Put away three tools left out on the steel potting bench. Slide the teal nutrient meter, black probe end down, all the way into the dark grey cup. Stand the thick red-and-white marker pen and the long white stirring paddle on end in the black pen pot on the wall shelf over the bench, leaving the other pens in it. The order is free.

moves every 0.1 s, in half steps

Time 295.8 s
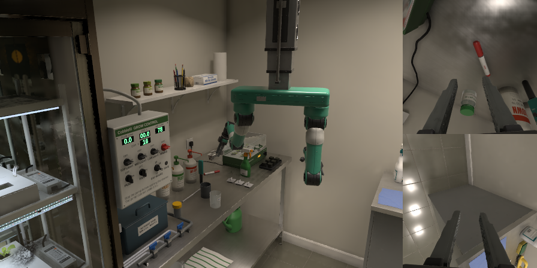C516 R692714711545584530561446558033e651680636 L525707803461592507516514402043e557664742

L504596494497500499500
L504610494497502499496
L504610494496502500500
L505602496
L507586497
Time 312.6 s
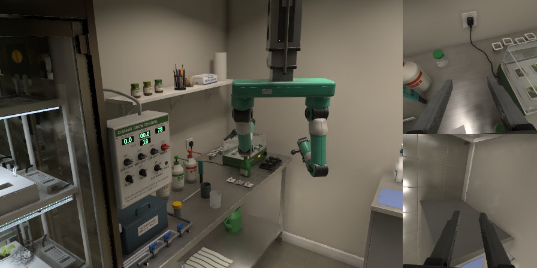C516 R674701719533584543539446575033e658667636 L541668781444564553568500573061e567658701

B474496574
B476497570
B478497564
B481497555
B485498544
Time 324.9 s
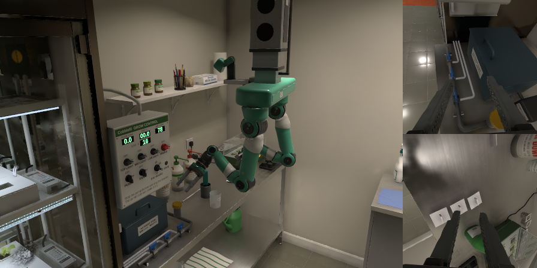C516 R558701726475584548449446567033e628667677 L473678606435561455432480571060e554669602

L500500500 B507516584
B507516583
B506515581
B506515578
B506514574
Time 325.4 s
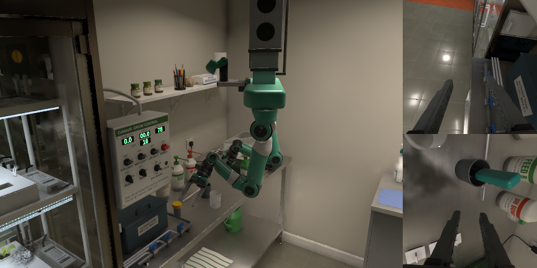C516 R525701705460584537430446546033e608667682 L483678564453561436413480545060e561669588

B506513570
B505512566
B505511562
B505511557
B504510551
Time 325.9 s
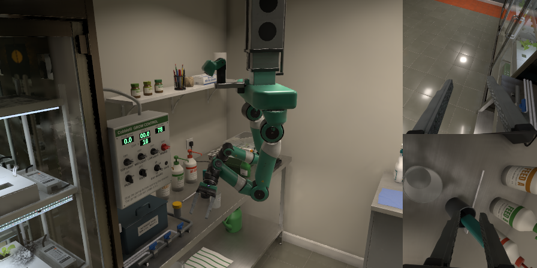C516 R506701685453584527421446529033e592667681 L498678537469561427405480523060e569669579

B504508545
B503507539
B503506533
B502505526
B502503519
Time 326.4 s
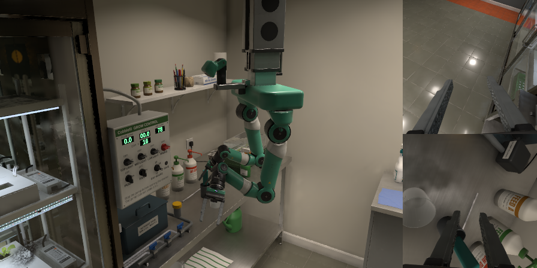C516 R498701672450584521418446519033e583667679 L509678525478561424403480512060e574669574

B501502512
hold
hold
hold
hold
hold
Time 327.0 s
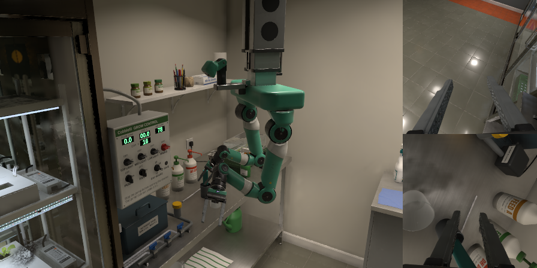C516 R497701670449584520418446517033e582667679 L511678524480561423402480510060e575669574

R487516516502510493500
R474536533502518484500
R457554551501528476500
R450562560501532470500
R447566568502536467500
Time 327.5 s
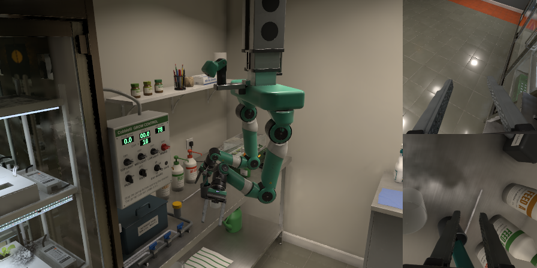C516 R491710678464589527415457529033e570669672 L511678524480561423402480510060e575669574

R448566571502536465500
R454560576499536464500
R457554577495536465500
R459540567496528467500
R464526552497520469500
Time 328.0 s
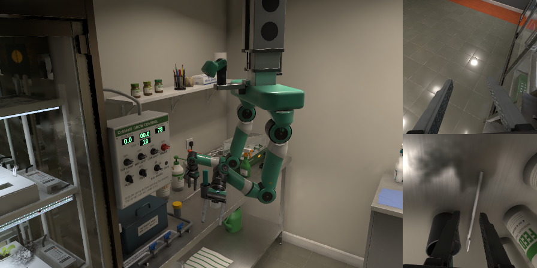C516 R480723694497595531417480552033e541666672 L511678524480561423402480510060e575669574

R469512536498512473500
R474502523500506478500
R485498512
R493498505500500496500
hold
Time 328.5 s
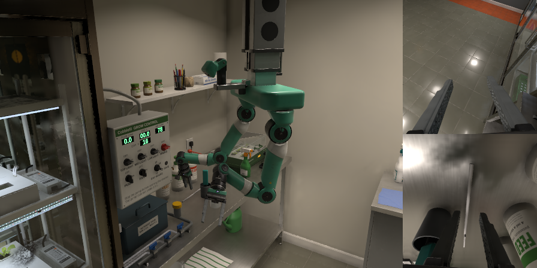C516 R476724699513594531418493557033e526660674 L511678524480561423402480510060e575669574

R500500500500500500500
R500500500
R500504500500500500493
R499524498504502499500
R499548496507502497495
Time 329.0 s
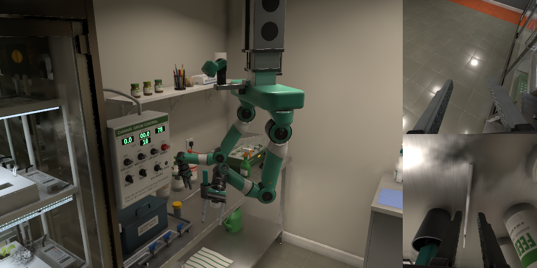C516 R476725700513594531418493557026e526660674 L511678524480561423402480510060e575669574

R498564494509502496500
R498566494
R499556496504502500500
R502546499
R502534499
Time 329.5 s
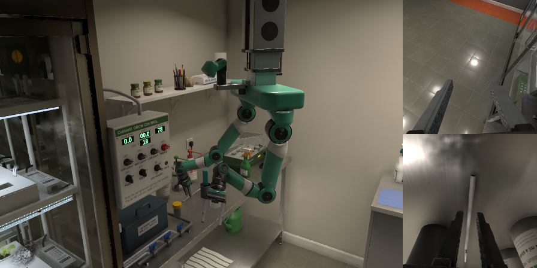C516 R475738699516592535419492558023e520656673 L511678524480561423402480510060e575669574

R500522500
R499512498
hold
hold
R499502498498500501478
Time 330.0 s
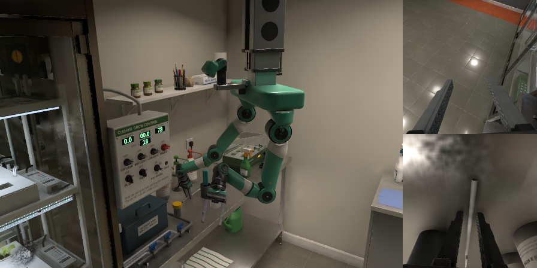C516 R476741699516592536419491558023e518655673 L511678524480561423402480510060e575669574

hold
hold
hold
hold
hold
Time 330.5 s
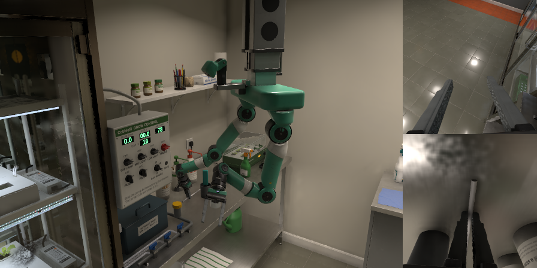C516 R475741699515592535419492558007e518655673 L511678524480561423402480510060e575669574

R499476503503498501500
R498448505
R501418515509496507500
R509400522513494512500
R520388529520494518500
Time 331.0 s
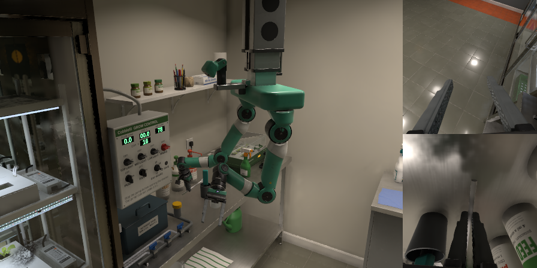C516 R476727701509591540418484555007e527661673 L511678524480561423402481510060e575669574

R528380534524494523500
R533376535527498526500
R536374533527500526500
R535374529525504527500
R533372530523506527500
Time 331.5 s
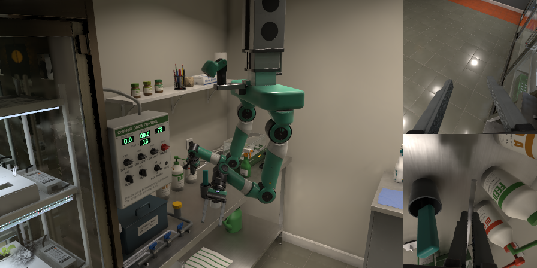C516 R483699708490582556423458548007e544667671 L511678524480561423402481510060e575669574

R530370527522508530500
R523368527522510534500
R514368525521512537500
R507366525520514540500
R496364523518518542500
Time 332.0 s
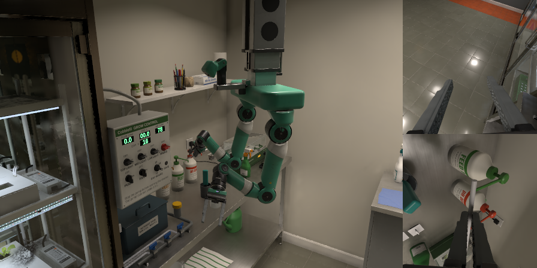C516 R486673713475570568440434546007e546668671 L511678524480561423402481510060e575669574

R487364522517520545500
R481364522514522548500
R478366521511522550500
R476364522508522553500
R476364520504522554500
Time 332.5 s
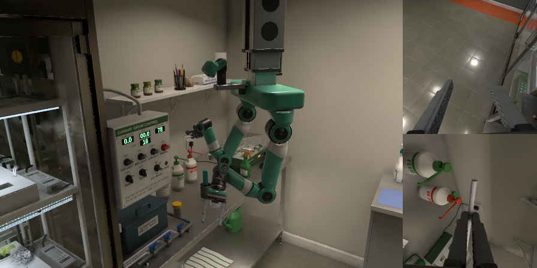C516 R482643718465552578476415546007e532663669 L511678524480561423402480510060e575669574

R479366519500524556500
R482366520496524557500
R484366519494522558500
R484366519494522558500
R488368518494520556500
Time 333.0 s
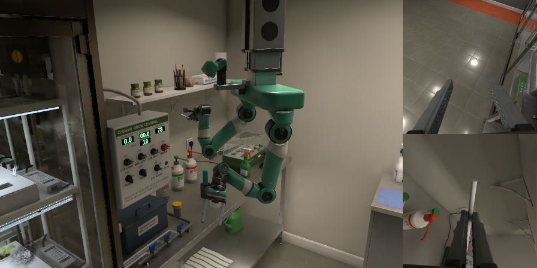C516 R478610722459536584527417549007e510648669 L511678524480561423402480510060e575669574

R489368517491518555500
R493366516491516555500
R493366516492516552500
R496366512492514550500
R497368510492512550500
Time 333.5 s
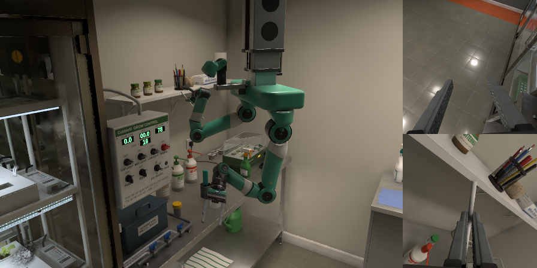C516 R476580726457526587563440549007e493624670 L511678524480561423402480510060e575669574

R500366506493510548500
R502368506494510545500
R504366505493510543500
R506368504493508543500
R507368502493508543500
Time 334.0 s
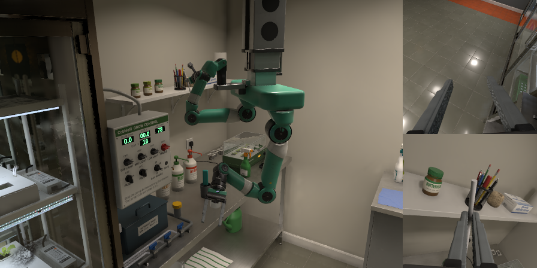C516 R477550727457517588583469547007e487598670 L511678524480561423402480510060e575669574

R507368502493506543500
R507374502494506541500
R508384503495504538500
R507402502496504534500
R507420502497502527500
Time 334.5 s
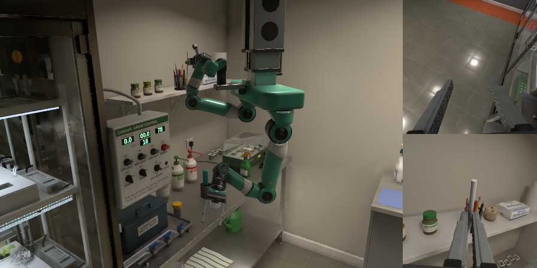C516 R479524727457509590590497544007e489576670 L511678524480561423402480510060e575669574

R504450500498502516500
hold
R500494500501500502500
hold
hold
B499499500
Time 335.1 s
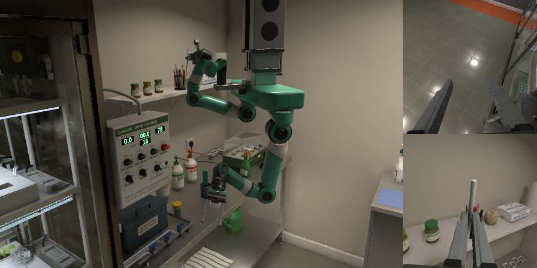C516 R479519727457507590590502543007e490572670 L511678524480561423402480510060e575669574

B494495500
B485487500
B475477499
B465468499
B458462499
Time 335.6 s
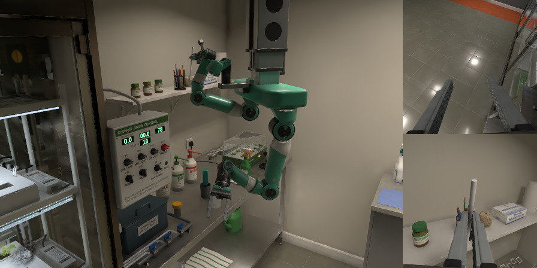C516 R487520738457507590590502543007e497572681 L518678534480561423402480510060e582669585

R500500500 B455459499
B455458499
B457461500
B462466500
B470473500
